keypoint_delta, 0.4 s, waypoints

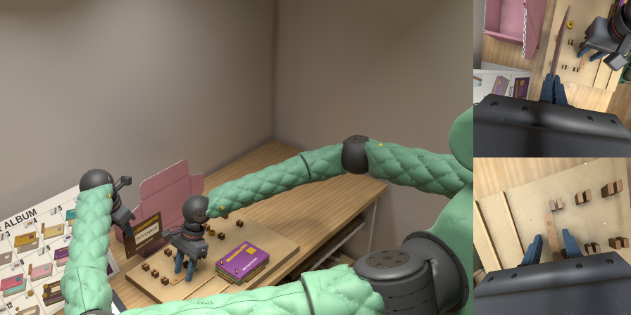R -179 1081 1165, -24 94 -24, -71 0 71, 40. L -329 934 1181, 23 94 25, 74 0 -67, 2. Camera 1942, -1 51 86, 100 2 0

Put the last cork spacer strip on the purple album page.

R500499499471501530528501474 L501500499495500505501499498
